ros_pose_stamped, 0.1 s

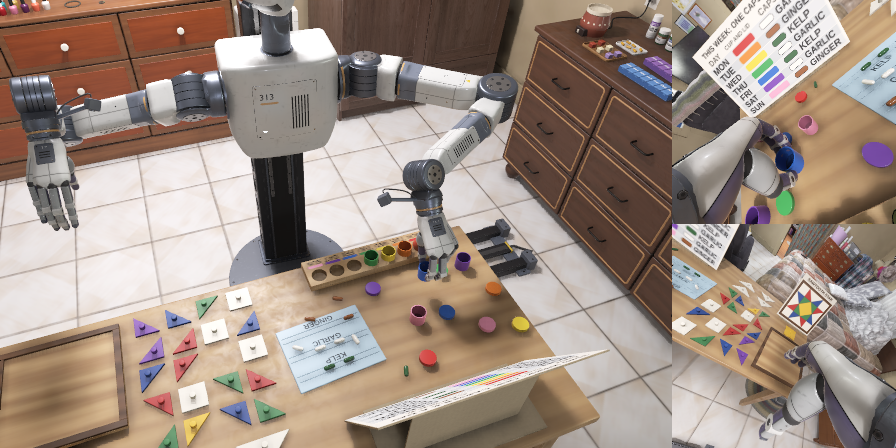R 354 -493 278, 0 0 -100, 100 0 0, 96, tips 15 -12 123, 21 106 124, 4 106 125, -13 107 122, -28 104 102. L 558 234 81, 1 0 -100, -100 -8 -1, 28, tips 15 -25 124, 24 -69 126, 5 -67 125, -10 -41 57, -21 -41 52. Base. Camera 1266 -196 1025, -68 20 -71, 27 96 1
right_pose: {position: {x: 0.3544, y: -0.4932, z: 0.2780}, orientation: {x: -0.707, y: -0.707, z: 0.000, w: 0.000}}
right_gripper: {position: 0.0960}
right_thumb: {thumb_x: 0.0149, thumb_y: -0.0120, thumb_z: 0.1231}
right_index: {index_x: 0.0211, index_y: 0.1056, index_z: 0.1242}
right_middle: {middle_x: 0.0039, middle_y: 0.1063, middle_z: 0.1253}
right_ring: {ring_x: -0.0126, ring_y: 0.1067, ring_z: 0.1216}
right_little: {little_x: -0.0282, little_y: 0.1044, little_z: 0.1022}
left_pose: {position: {x: 0.5581, y: 0.2343, z: 0.0811}, orientation: {x: -0.734, y: 0.680, z: -0.003, w: 0.002}}
left_gripper: {position: 0.0277}
left_thumb: {thumb_x: 0.0150, thumb_y: -0.0251, thumb_z: 0.1241}
left_index: {index_x: 0.0236, index_y: -0.0690, index_z: 0.1258}
left_middle: {middle_x: 0.0055, middle_y: -0.0667, middle_z: 0.1247}
left_ring: {ring_x: -0.0095, ring_y: -0.0410, ring_z: 0.0567}
left_little: {little_x: -0.0215, little_y: -0.0411, little_z: 0.0519}
base: {forward: 0.0000, left: 0.0000, turn_left: 0.000}

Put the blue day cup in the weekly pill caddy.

right_pose: {position: {x: 0.3543, y: -0.4933, z: 0.2777}, orientation: {x: -0.707, y: -0.707, z: 0.000, w: 0.000}}
left_pose: {position: {x: 0.5209, y: 0.1835, z: 0.0811}, orientation: {x: -0.733, y: 0.680, z: -0.002, w: -0.001}}
left_gripper: {position: 0.0127}
left_thumb: {thumb_x: 0.0171, thumb_y: -0.0456, thumb_z: 0.1181}
left_index: {index_x: 0.0223, index_y: -0.0561, index_z: 0.1224}
left_middle: {middle_x: 0.0061, middle_y: -0.0581, middle_z: 0.1215}
left_ring: {ring_x: -0.0100, ring_y: -0.0415, ring_z: 0.0562}
left_little: {little_x: -0.0214, little_y: -0.0419, little_z: 0.0510}
base: {forward: 0.0000, left: -0.0001, turn_left: 0.000}
